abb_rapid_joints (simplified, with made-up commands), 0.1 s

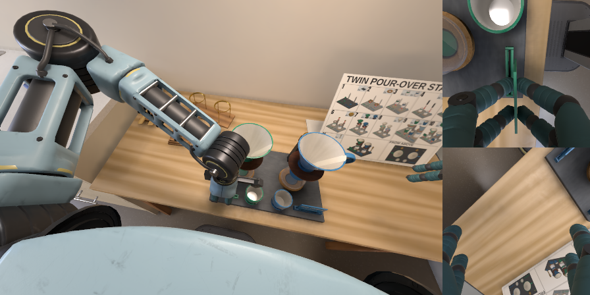R joints 94 107 -73 124 101 -107 -32, 301 -441 1021, 0 0 -100, 63 78 0, 112, tips 19 -66 131, 19 66 132, -19 66 132, -19 -66 131. L joints 106 21 -111 134 -89 70 -69, 258 34 877, 0 1 -100, -100 -2 0, 0, tips 18 6 131, 19 -8 131, -19 -7 131, -19 7 131. Torso joints 654. Base. Head 12 57. Camera 121 12 1340, 53 11 -84, 20 -98 0
T_ROB_R: MoveAbsJ [93.6,106.6,-73.2,124.0,100.7,-107.3,-32.0], v10, fine, tool0;
T_ROB_R: g_MoveTo 111.7;
T_ROB_R: Set_thumb [18.8,-66.4,130.6];
T_ROB_R: Set_index [18.6,65.9,131.5];
T_ROB_R: Set_middle [-18.6,66.1,131.5];
T_ROB_R: Set_ring [-18.6,-65.8,130.9];
T_ROB_L: MoveAbsJ [106.2,20.8,-110.9,134.0,-88.9,69.5,-68.7], v10, fine, tool0;
T_ROB_L: g_MoveTo 0.0;
T_ROB_L: Set_thumb [18.5,6.0,130.6];
T_ROB_L: Set_index [18.6,-8.1,130.5];
T_ROB_L: Set_middle [-18.6,-7.2,131.1];
T_ROB_L: Set_ring [-18.6,6.8,131.2];
Set_torso [654.1];
Set_base [0.0,0.0,0.0];
Set_head [11.6,57.4];

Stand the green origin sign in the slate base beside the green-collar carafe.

T_ROB_R: MoveAbsJ [93.6,106.7,-73.2,124.0,100.8,-107.3,-32.0], v10, fine, tool0;
T_ROB_R: g_MoveTo 111.2;
T_ROB_R: Set_index [18.6,65.2,131.7];
T_ROB_R: Set_middle [-18.6,65.3,131.6];
T_ROB_R: Set_ring [-18.6,-65.9,130.8];
T_ROB_L: MoveAbsJ [104.7,19.7,-112.0,131.3,-90.5,68.5,-69.9], v150, fine, tool0;
T_ROB_L: Set_thumb [18.5,-1.8,126.8];
T_ROB_L: Set_index [18.6,3.7,124.7];
T_ROB_L: Set_middle [-18.6,6.3,124.3];
T_ROB_L: Set_ring [-18.6,-7.2,124.2];
Set_base [0.0,-0.1,0.0];
